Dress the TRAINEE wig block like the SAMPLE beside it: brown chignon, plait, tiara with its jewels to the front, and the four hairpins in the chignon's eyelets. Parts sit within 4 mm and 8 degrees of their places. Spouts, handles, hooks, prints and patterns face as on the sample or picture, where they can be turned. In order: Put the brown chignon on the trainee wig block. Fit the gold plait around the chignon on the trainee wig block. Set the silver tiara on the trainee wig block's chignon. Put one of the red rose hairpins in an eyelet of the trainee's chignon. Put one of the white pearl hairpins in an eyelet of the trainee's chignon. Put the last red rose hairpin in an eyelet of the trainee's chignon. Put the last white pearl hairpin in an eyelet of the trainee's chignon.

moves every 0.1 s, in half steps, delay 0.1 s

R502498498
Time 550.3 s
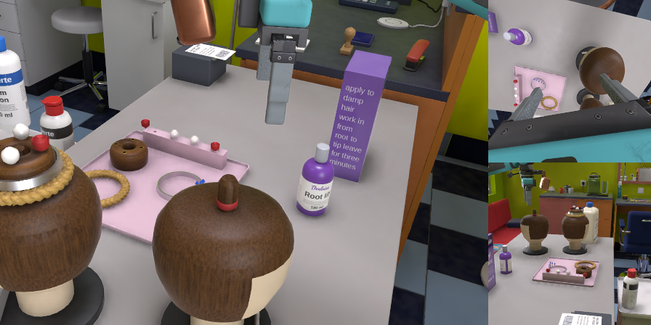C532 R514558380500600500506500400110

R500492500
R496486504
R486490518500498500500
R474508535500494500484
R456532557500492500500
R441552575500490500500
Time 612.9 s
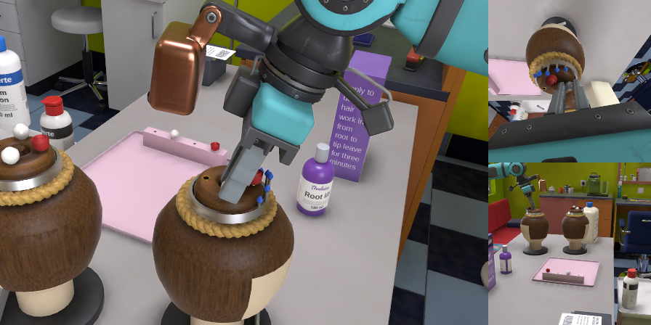C532 R503570348466594501496500400026

hold
hold
R502496500
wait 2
R502478500
R502458502
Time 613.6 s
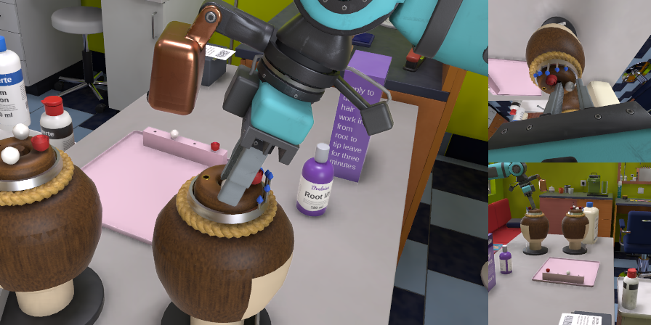C532 R503569348466594501496500400026

R501444512
R501446530
R499462564
R496480597500500500506
R495506621
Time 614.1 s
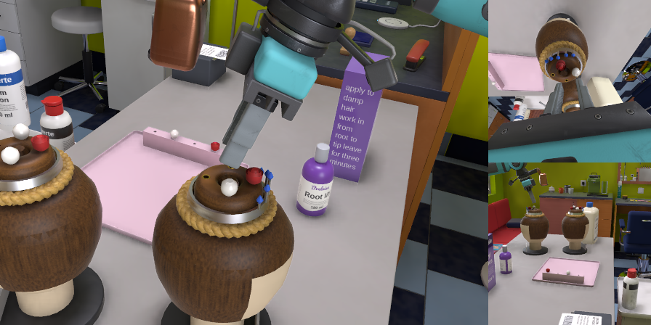C532 R503561354466594501496500400026

R494528633
R494550635
R494562635
R494568633
R494570631
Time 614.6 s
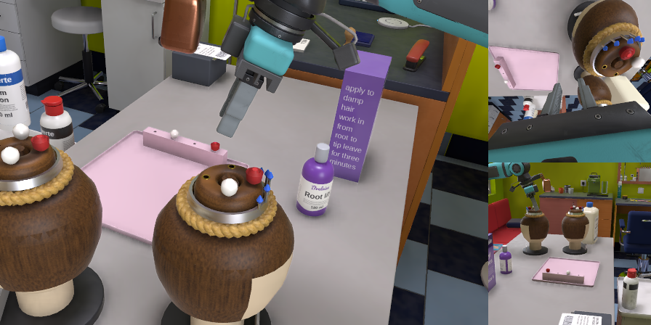C532 R501570384466594501496499400032

R496570631
R496570631
R496570631
R496570631
R496570629
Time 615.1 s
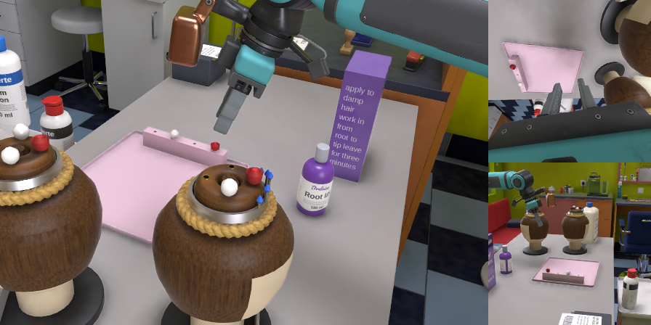C532 R499585411466594501496499400032

R496570629
R496570629
R494570629
R494570631
R493570627
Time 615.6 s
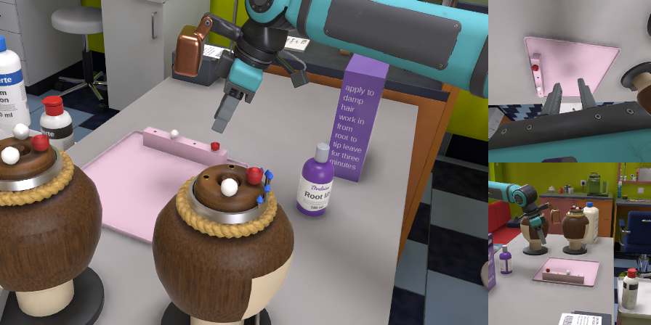C532 R497600437466594501496499400032

R496570617
R496568597
R499560566
R500550536
R501534514
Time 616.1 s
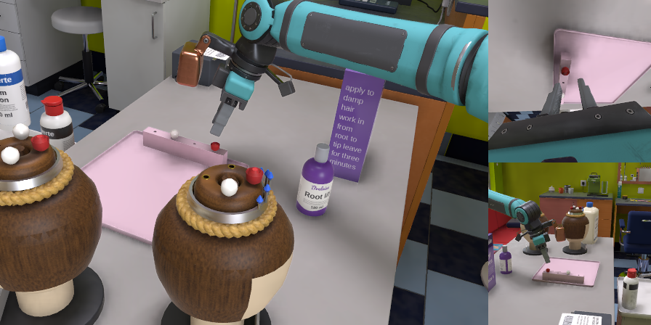C532 R496613456466594501496500400032

R502520502
hold
hold
hold
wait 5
R502508496
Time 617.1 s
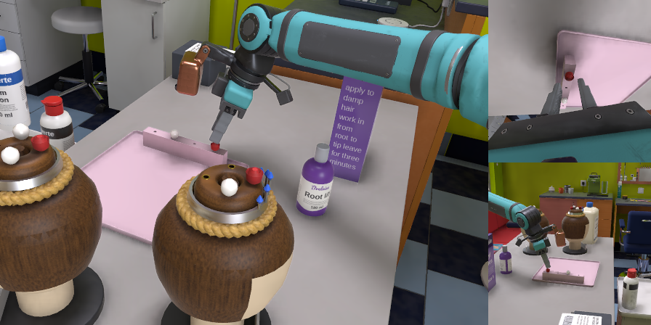C532 R496616457466594501496500400032

R502522496
R502530496
R502530498
R502522498
R502512498
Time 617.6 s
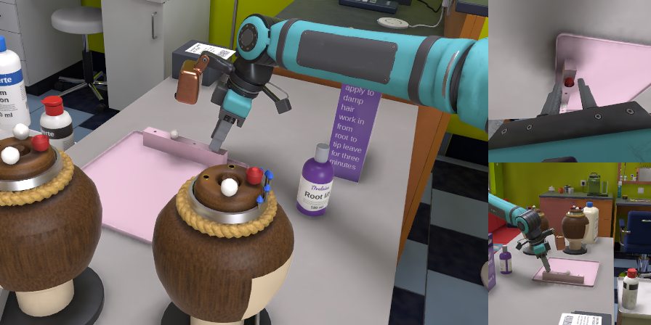C532 R496622456466594501496500400032

hold
hold
R504498500500500500482
hold
hold
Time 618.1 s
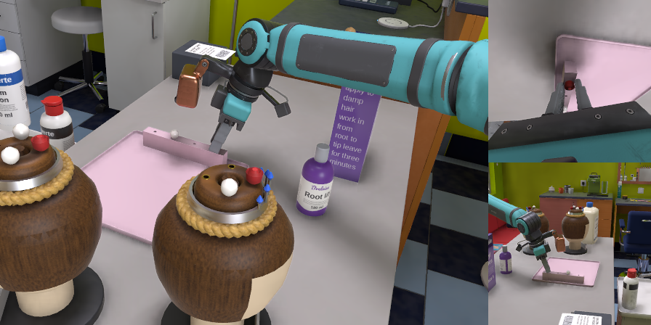C532 R496623456466594501496500400017

R502498498
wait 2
R502478498
R502454498
R502416496
R503388492
R503378470
